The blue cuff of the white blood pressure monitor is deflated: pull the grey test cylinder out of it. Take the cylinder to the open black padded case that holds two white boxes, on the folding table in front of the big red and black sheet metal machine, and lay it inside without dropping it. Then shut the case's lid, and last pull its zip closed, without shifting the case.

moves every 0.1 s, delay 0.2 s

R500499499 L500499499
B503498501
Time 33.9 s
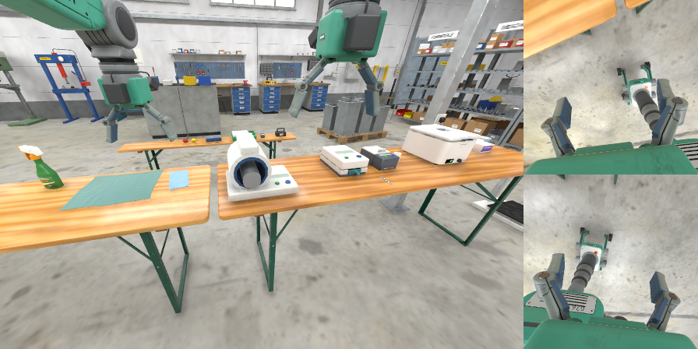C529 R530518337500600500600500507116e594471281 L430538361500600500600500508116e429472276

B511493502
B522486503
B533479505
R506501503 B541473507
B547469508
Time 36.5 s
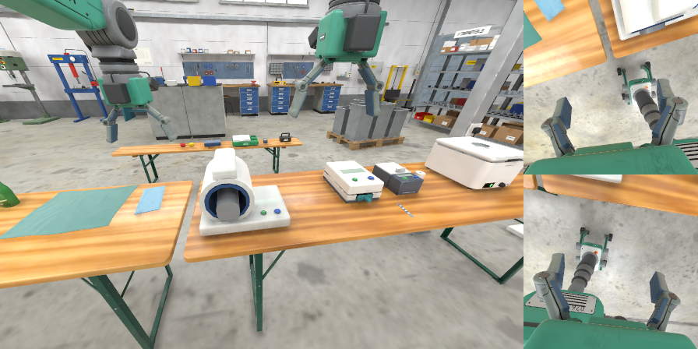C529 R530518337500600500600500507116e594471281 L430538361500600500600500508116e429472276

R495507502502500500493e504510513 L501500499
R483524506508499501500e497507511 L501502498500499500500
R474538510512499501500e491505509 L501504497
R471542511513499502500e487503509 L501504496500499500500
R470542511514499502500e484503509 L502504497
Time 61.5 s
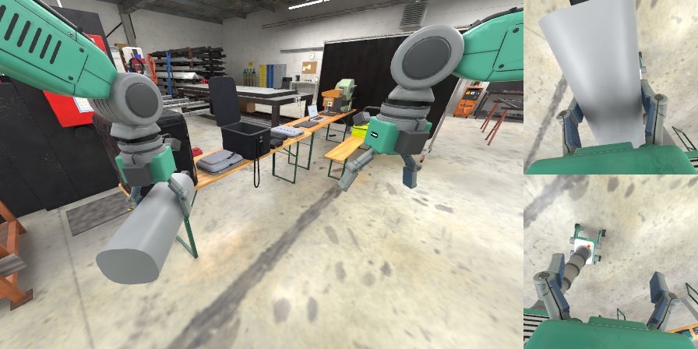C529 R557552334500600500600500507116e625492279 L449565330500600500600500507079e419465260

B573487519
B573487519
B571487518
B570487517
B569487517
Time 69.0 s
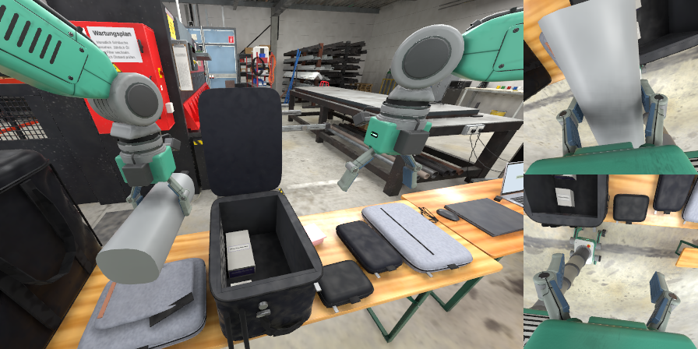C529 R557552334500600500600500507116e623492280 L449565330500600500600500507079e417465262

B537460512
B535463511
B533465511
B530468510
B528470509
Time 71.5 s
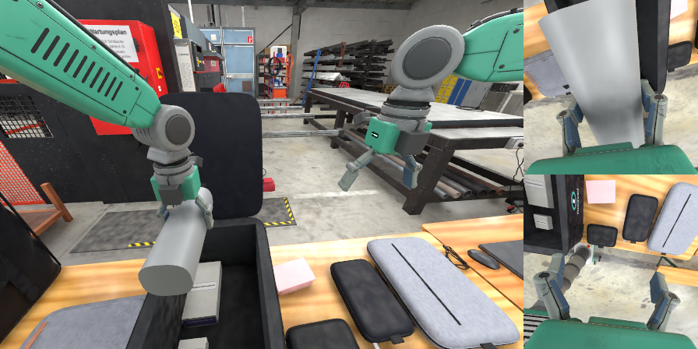C529 R557552334500600500600500507116e626492284 L461578332500600500600500508079e429469271

L527539502
L523542501501499500500
L517544500
L512546500
L506547499e509536527
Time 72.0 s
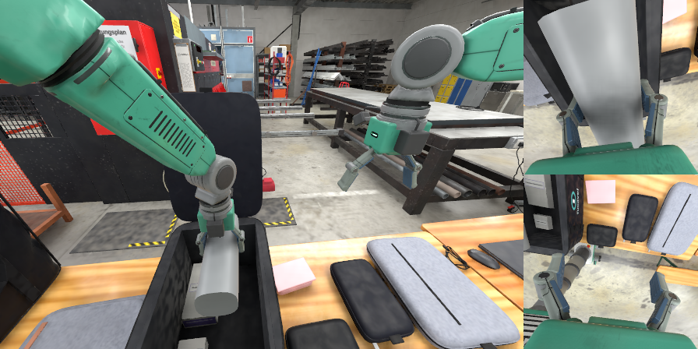C529 R557552334500600500600500507116e625492284 L476601334500600500599500511079e445481284

L501548499e503538528
L498548498e502539526
L498548498e503541523
L499548498e502544522
L499548498e503544519
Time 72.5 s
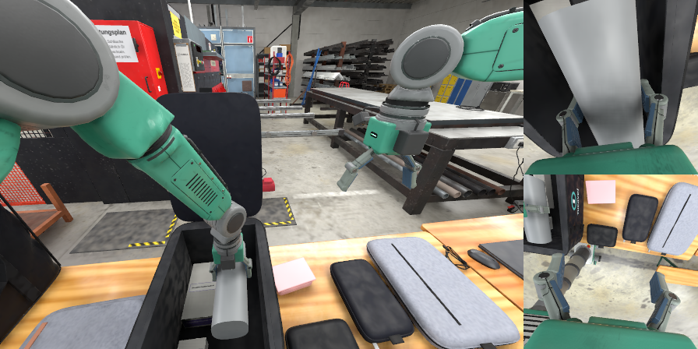C529 R556552334500600500600500507116e625492284 L479628334500600500599500511079e451499297

L499548498e503546517
L499548498e500549516
L498548498e499549513
L498548499e496551511
L499546499e495550508
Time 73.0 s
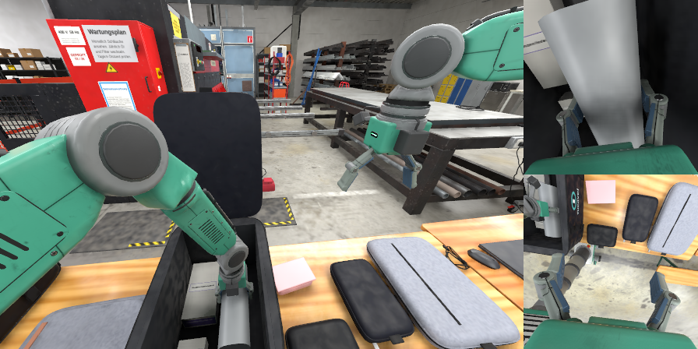C529 R556552333500600500600500507116e625492284 L479656334500600500599500511079e453523306

L498542498
L498529498
L498517498
L499510499500500500500
L499509498
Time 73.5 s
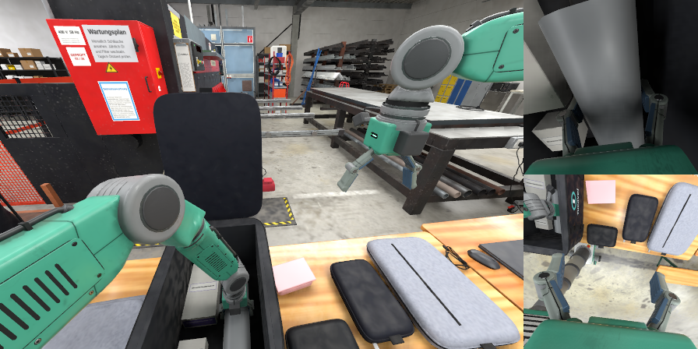C529 R557553333500600500600500507116e625492284 L479679334500600500599500511079e453546309

L498505499
hold
hold
hold
L499497499
hold
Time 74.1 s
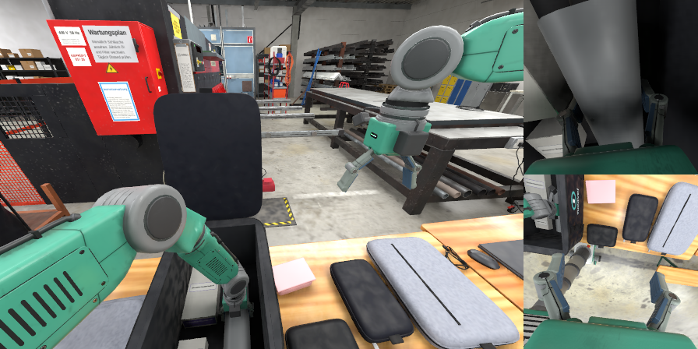C529 R556553334500600500600500507116e625492284 L479682334500600500599500511079e452551309

hold
hold
L499499499500500500519
hold
hold
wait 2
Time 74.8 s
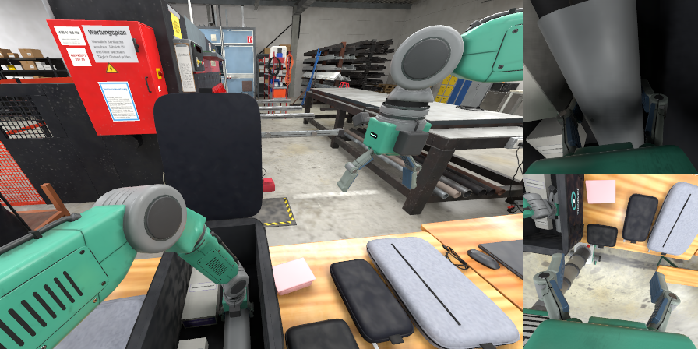C529 R556553333500600500600500507116e625492284 L479682335500600500599500511079e452551309

hold
L500497498
L499483498
L499462498
L500449499
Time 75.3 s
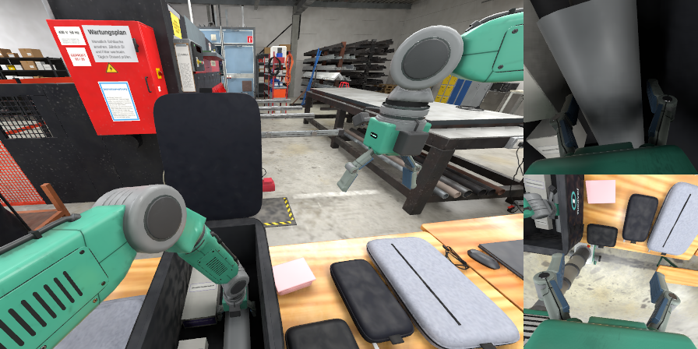C529 R556553334500600500600500507116e625492284 L479682334500600500599500511098e452551309

L500446498
L499445498
L499445499e484457495
L500445499
L499445499
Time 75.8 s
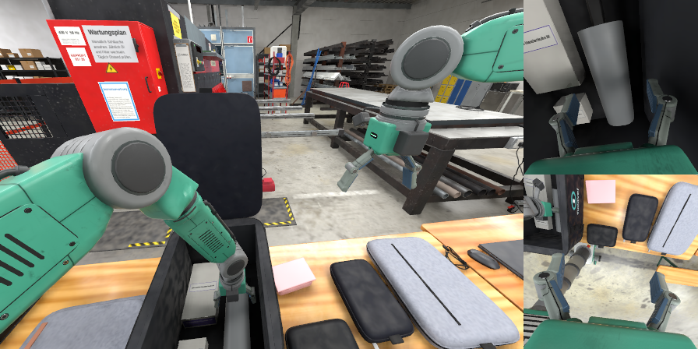C529 R556553333500600500600500507116e625492284 L479657334500600501599500511098e451526308

L499445499
L499445501500501500500
L497446505501504502500e482469487
L496446509502507503500
L494449513503510504500
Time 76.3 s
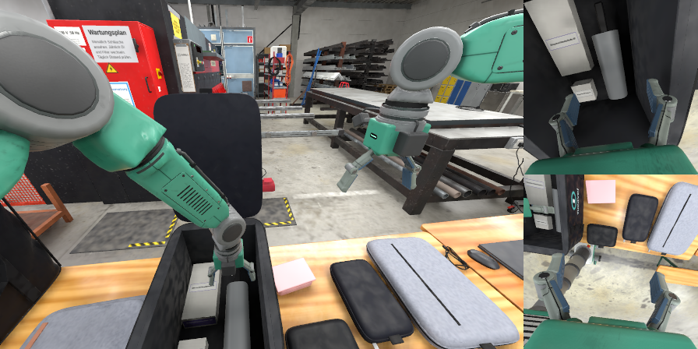C529 R556553334500600500600500507116e625492284 L479628335500600501599500510098e443503301

L492450517504513506500
L492455520505515507500
L492459521506515507500
L492462521506515507500e495492493
L491462521505515507500
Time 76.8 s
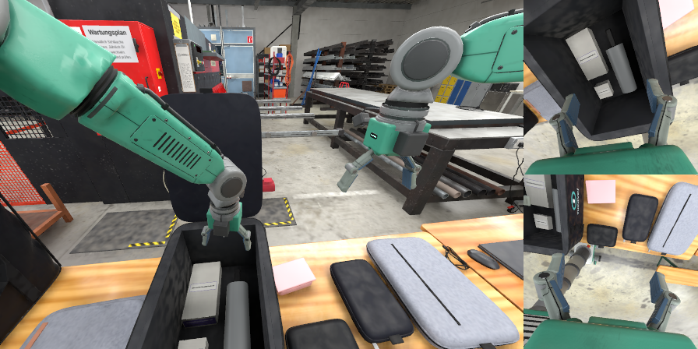C529 R557553334500600500600500507116e625492284 L476601343491599509599509490098e438489293

L490463521505515507500
L491462521506515507500
L492462521506515508500
L492462521506515507500
L491463521506515507500
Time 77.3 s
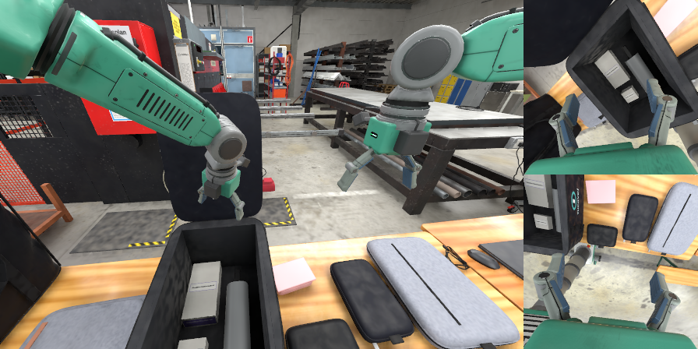C529 R557552334500600500600500507116e625492284 L472580355483596523590524464098e434482287

L491463521506515507500e493497498
L492463521506515507500e492498499
L491463520506515507500
L492462520506515507500
L492461521506515507500
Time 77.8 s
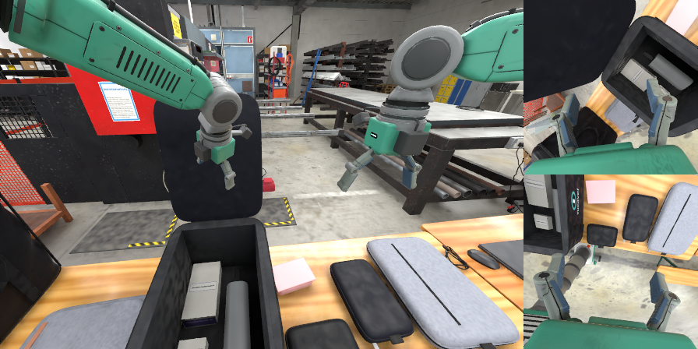C529 R557553334500600500600500507116e625492284 L468560368479590538572541444098e431479284

L492462521506515507500
L491462521506516507500
L491463520506516507500e490503503
L491462520507515507500e490504504
L492463520507515507500
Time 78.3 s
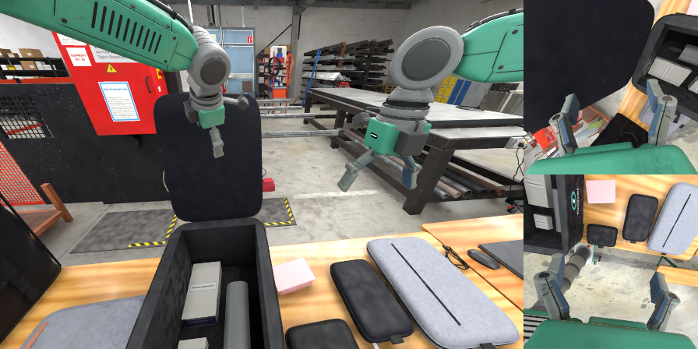C529 R557553334500600500600500507116e625492284 L464540380481583553547555431098e427477282

L492462521506515506500
L492462521506515506500
L492463520506515507500
L494474513505511505500
L496488504
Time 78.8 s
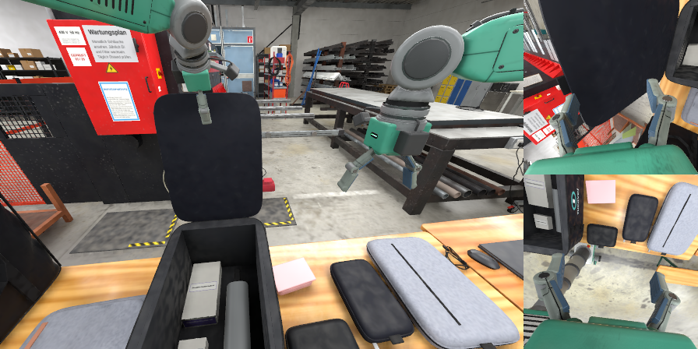C529 R557553334500600500600500507116e625492284 L460520392489574566518567428098e421478283

hold
hold
hold
hold
hold
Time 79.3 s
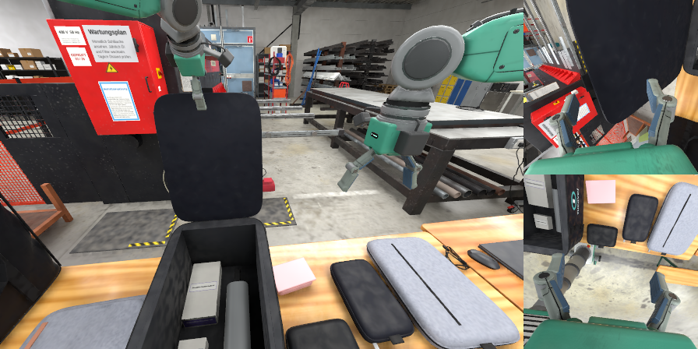C529 R557553334500600500600500507116e626492284 L459513396492571570508571430098e420479283

L499500498
hold
hold
L497503514
L495508529
L495512537
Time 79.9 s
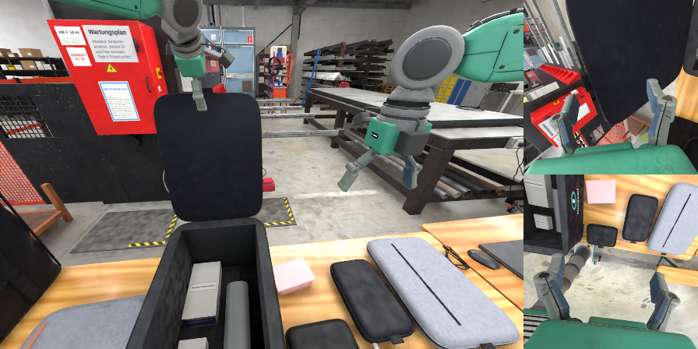C529 R557553334500600500600500507116e626492284 L459514396492571570508571430098e420479283

L495512536
L496515525
L497517512
L497518503
L498517497e495508505
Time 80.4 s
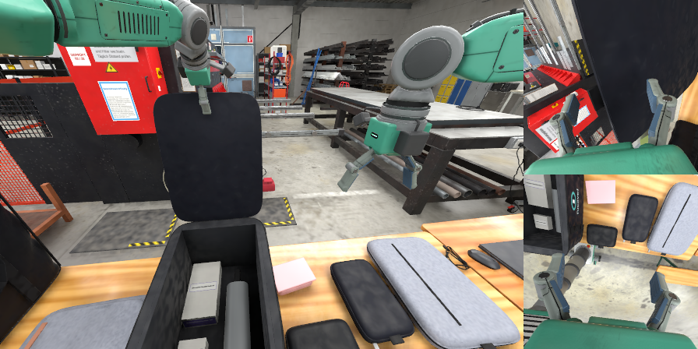C529 R557553333500600500600500507116e625492283 L457521413492571570508570429098e429494296

L499509488
L500499480
L501497473
L501496470
L502497466500500500500
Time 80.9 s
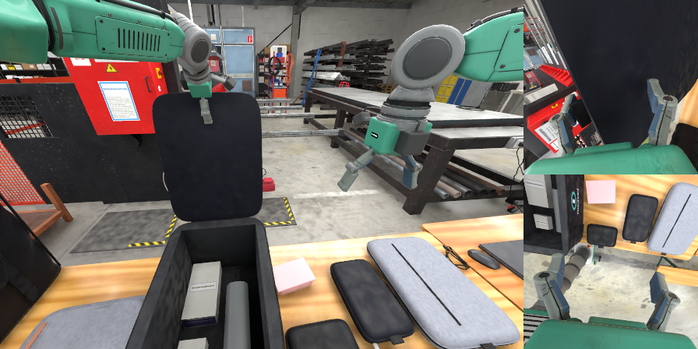C529 R557553333500600500600500507116e625492283 L457526411492570571508571430099e424491295

L502498462
L502499459500500500500e490478476
L502500458e491480477
L502500459e493482477
L502501460e495484477
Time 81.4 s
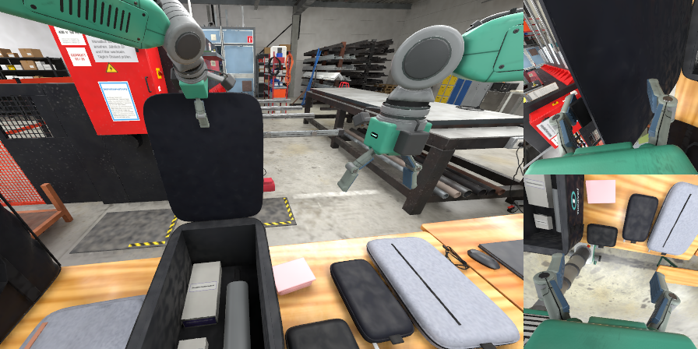C529 R557553333500600500600500507116e625492284 L459524393492569572508572431099e418477282

L502501459e497485476
L502501460500500500460e497486477
L502498464500500500460
L502495470500500500460
L502495473
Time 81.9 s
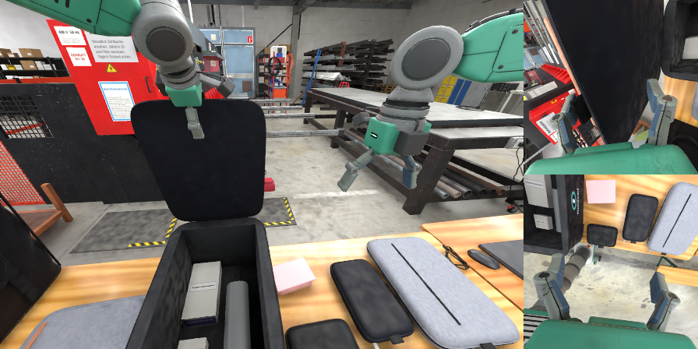C529 R557553334500600500600500507116e625492284 L461525372492569572508572432098e415467266

L502496474501500500500
L502498476501500500461e499495488
L501499480e493499495
L501500481500500500500e488502499
L500499483e487503501
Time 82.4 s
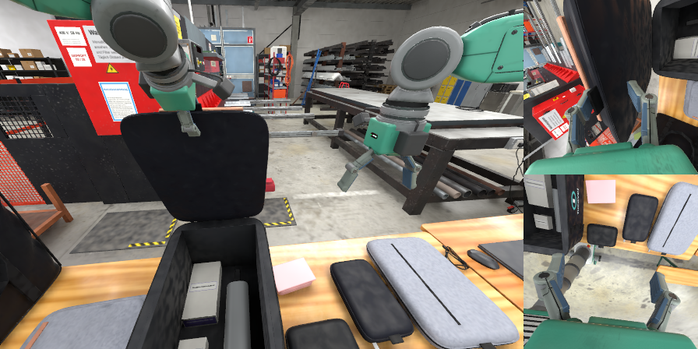C529 R557553334500600500600500507116e625493285 L463524357492567574508574433044e415461255

L500498488e492502502
Le498501503
hold
L499499499
hold
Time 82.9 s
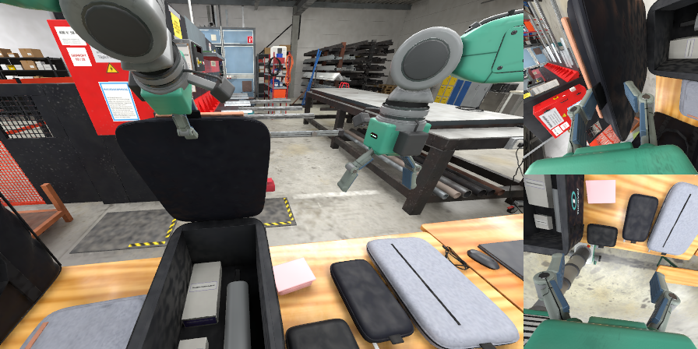C529 R557553334500600500600500507116e626493284 L464524351492567574508574433043e410462254

L499499501 B498500500
L500499504 B495501501
L501498506 B492502501
L501498508501500500500 B489503501
L501498509 B488503501
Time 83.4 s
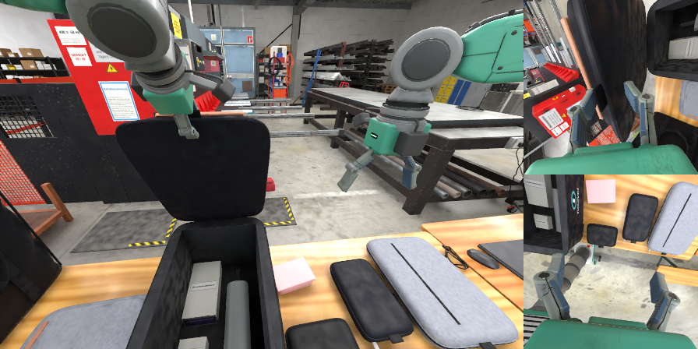C529 R557553334500600500600500507116e626493284 L464524352492567573508574433043e410462254

L501498509 B488503501
L501498509500501500500 B489503501
L501500507 B492502501
L500499504 B495501501
L500499502
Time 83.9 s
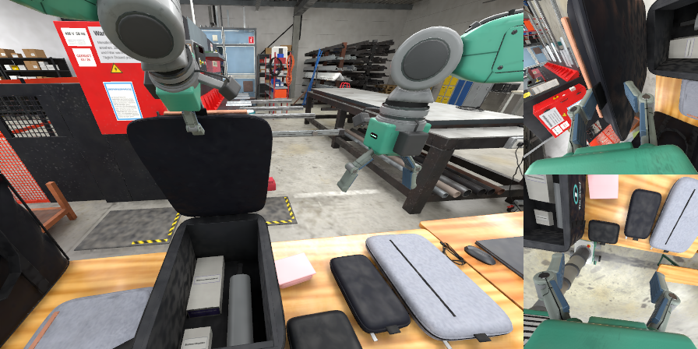C529 R557553334500600500600500507116e625492284 L466524358492567574507574433043e413463259

hold
L500499500 B500500500
L500498500 B499501500
L499498500 B498501500
L498498500 B497501500
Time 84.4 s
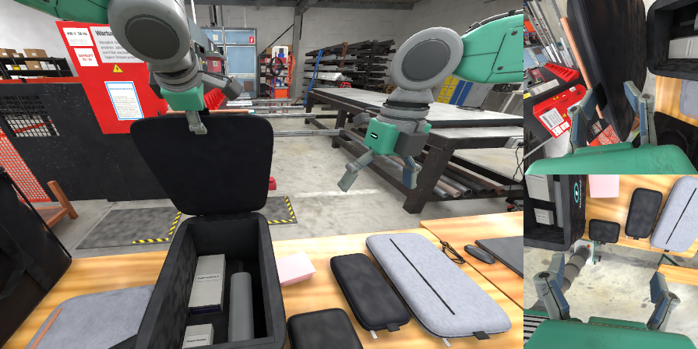C529 R557553334500600500600500507116e626493284 L466524359492567574507574433043e414464260

L498499501 B496501500
L500499502 B496501500
L500499503 B495501501
L500499504 B495501501
L500498504e500505509 B494501501
